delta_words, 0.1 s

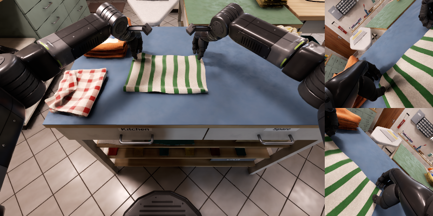R 154 414 584, -1 100 4, -20 -4 98, 26, tips 15 26 124, 21 67 125, 4 67 125, -13 68 122, -27 70 109. L -110 415 587, 1 100 4, -22 4 -98, 26, tips 15 -26 124, 21 -68 125, 4 -68 125, -12 -68 122, -27 -70 109. Base. Head 0 49. Camera 1305, 0 82 58, 100 0 0

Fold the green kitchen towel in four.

R up 13 near 1 tipaway 2 tipleft 1 open 4t500498500i500502500m500503500r500501500l500503500 L right 1 up 14 tipaway 2 open 4t500503500i500499500m500498500r500498500l500498500 B500500500 E500499
